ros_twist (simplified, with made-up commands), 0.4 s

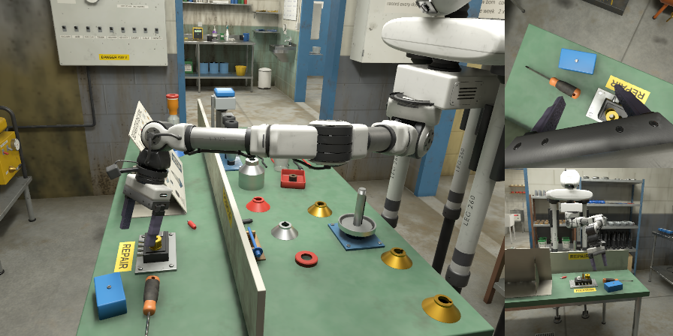R 957 33 129, 29 17 -94, 50 -86 0, 91. Base. Camera 952 825 608, -29 -88 -38, -95 30 3

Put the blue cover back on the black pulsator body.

twist: {linear: {x: 0.084, y: 0.121, z: -0.084}, angular: {x: 0.03, y: -0.11, z: -0.80}}
gripper: {position: 0.110}
cmd_vel: {linear: {x: 0.000, y: 0.000}, angular: {z: 0.000}}
